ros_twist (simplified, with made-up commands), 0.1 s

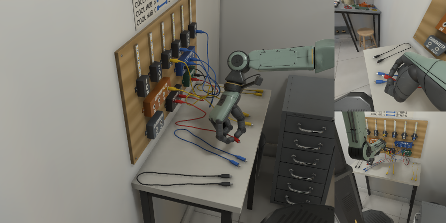R 293 242 62, -41 -3 -91, 33 93 -18, 0, tips 23 44 128, 26 68 131, 8 54 75, -14 52 67. Base. Camera -223 1052 780, 61 -59 -53, -72 -69 -6

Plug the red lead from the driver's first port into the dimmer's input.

twist: {linear: {x: 0.028, y: 0.051, z: 0.053}, angular: {x: -0.31, y: 0.02, z: -1.01}}
gripper: {position: 0.000}
thumb: {thumb_x: 0.002, thumb_y: 0.025, thumb_z: -0.019}
index: {index_x: 0.005, index_y: -0.020, index_z: -0.019}
middle: {middle_x: 0.000, middle_y: 0.000, middle_z: 0.000}
ring: {ring_x: 0.000, ring_y: 0.000, ring_z: 0.000}
cmd_vel: {linear: {x: 0.000, y: 0.000}, angular: {z: 0.00}}
